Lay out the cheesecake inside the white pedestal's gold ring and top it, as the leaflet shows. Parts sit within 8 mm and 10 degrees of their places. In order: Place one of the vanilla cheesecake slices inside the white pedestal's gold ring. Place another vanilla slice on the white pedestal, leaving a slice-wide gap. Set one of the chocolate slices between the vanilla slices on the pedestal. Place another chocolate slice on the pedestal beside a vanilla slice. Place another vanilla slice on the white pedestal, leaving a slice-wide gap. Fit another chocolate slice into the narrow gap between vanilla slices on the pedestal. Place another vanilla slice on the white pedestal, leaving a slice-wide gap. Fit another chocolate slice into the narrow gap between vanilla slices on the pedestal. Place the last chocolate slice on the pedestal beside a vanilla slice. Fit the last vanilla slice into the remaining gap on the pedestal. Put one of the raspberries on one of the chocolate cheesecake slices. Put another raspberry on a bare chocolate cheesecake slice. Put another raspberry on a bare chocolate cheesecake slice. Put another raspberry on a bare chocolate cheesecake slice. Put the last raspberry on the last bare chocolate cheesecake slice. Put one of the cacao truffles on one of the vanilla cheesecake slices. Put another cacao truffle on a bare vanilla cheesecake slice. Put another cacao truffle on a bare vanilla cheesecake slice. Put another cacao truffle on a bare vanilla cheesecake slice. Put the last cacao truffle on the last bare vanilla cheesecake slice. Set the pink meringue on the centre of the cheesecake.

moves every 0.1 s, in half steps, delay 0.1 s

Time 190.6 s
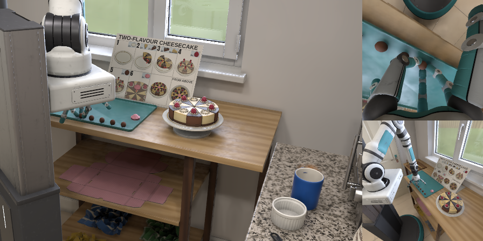C524 R410677651500600500428500570017t500483646i610464631m510513646r490513646l390464631e414517622

Ri494502505
hold
Ri496501503l504502503
R500488498
R500468498
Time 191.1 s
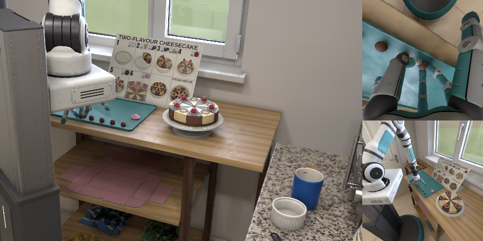C524 R410676651500600500428500570017t500483646i603467637m510513646r490513646l397467637e414516621

R510440497
R527414493
R553408493
R584418491
R606438489498498500500
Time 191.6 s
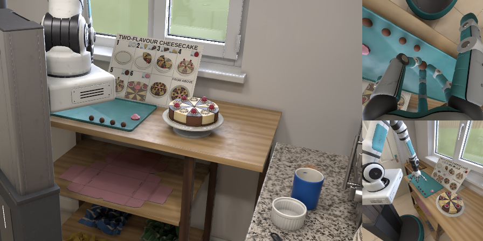C524 R418658651500600501428499569017t500483646i602467638m510513646r490513646l398467638e418504609

R616456489
R621470487500498500500
R623476487500496500500
R625480488
R625482488
